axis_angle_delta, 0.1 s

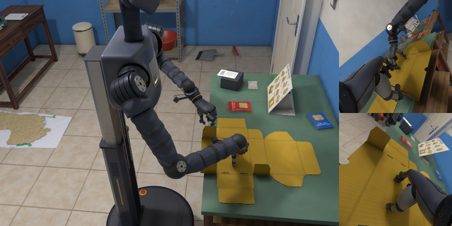R 473 -24 837, 0 1 -100, 15 99 1, 71, tips 15 4 124, 24 88 126, 6 91 125, -9 40 65, -21 39 58. L 341 108 917, 27 -27 -92, -66 65 -38, 27, tips 16 -17 107, 16 -76 107, 6 -43 74, -10 -40 66, -21 -39 59. Base. Camera 385 -1195 1987, -14 79 -60, 99 13 -6

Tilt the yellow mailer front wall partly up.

right position: -0.2 -0.3 -1.1; rotation: -0.93 0.37 0.02 0.5; gripper: 7.5; thumb: 0.0 -0.2 0.0; index: 0.0 0.3 0.0; middle: 0.0 0.1 0.0; ring: 0.0 0.0 0.0; little: 0.0 0.0 0.0
left position: -1.2 -2.8 -0.2; rotation: 0.09 0.09 0.99 8.9; thumb: 0.0 0.1 0.0; index: -0.1 0.0 0.0; middle: 0.0 -0.1 0.1; ring: 0.0 0.0 0.0; little: 0.0 0.0 0.0
base: 0.0 0.0 0.0
